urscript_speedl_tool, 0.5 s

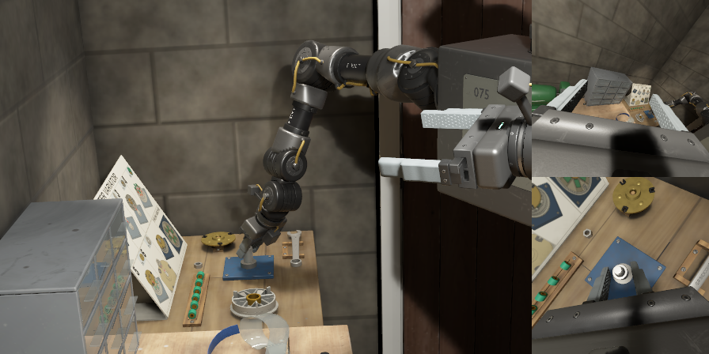R -90 811 1928, -43 80 42, 69 0 72, 36. L 153 269 932, -83 7 56, 53 -22 82, 110. Base. Camera 865, -2 31 95, 100 6 0

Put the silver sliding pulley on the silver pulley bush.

speedl(in_tool([-0.041, -0.088, -0.138, 0.16, -0.09, -0.23]), a=5) # right
rq_move(13) # right
speedl(in_tool([0.000, 0.000, 0.000, 0.00, 0.00, 0.00]), a=5) # left
rq_move(0) # left
set_base([0.000, 0.000, 0.000])
